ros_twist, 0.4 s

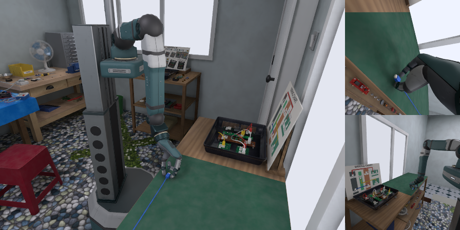R 333 -441 796, -20 -45 -87, 91 -41 0, 10, tips 15 29 125, 15 65 125, 6 44 74. Base. Camera 376 -1080 1358, -4 91 -42, 100 6 2

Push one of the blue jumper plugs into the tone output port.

twist: {linear: {x: -0.003, y: 0.000, z: -0.003}, angular: {x: 0.00, y: 0.00, z: 0.00}}
gripper: {position: 0.000}
thumb: {thumb_x: 0.002, thumb_y: 0.014, thumb_z: 0.000}
index: {index_x: 0.003, index_y: -0.017, index_z: 0.000}
middle: {middle_x: 0.000, middle_y: 0.000, middle_z: 0.000}
cmd_vel: {linear: {x: 0.000, y: 0.000}, angular: {z: 0.000}}
